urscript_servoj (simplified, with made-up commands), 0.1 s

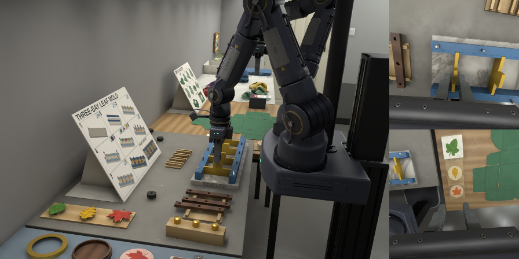R joints 16 -15 -23 106 -22 75 -35, 224 -466 301, -1 0 -100, -1 -100 0, 34. L joints -44 38 -24 128 -9 25 32, 321 85 84, 0 0 -100, -1 -100 0, 16. Torso joints 589. Base. Camera 191 1263 570, 17 -94 -31, -98 -19 3
right: servoj([0.2724, -0.2536, -0.4030, 1.8571, -0.3848, 1.3149, -0.6067])
right: rq_move(177)
left: servoj([-0.7699, 0.6601, -0.4172, 2.2375, -0.1588, 0.4353, 0.5521])
left: rq_move(217)
set_torso([0.589])
set_base([0.000, 0.000, 0.0000])

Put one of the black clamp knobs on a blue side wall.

right: servoj([0.2109, -0.1480, -0.3365, 1.8855, -0.3684, 1.2358, -0.5663])
right: rq_move(154)
left: servoj([-0.7213, 0.6049, -0.4814, 2.1765, -0.1335, 0.5256, 0.5830])
left: rq_move(152)
set_base([0.000, 0.000, -0.0002])
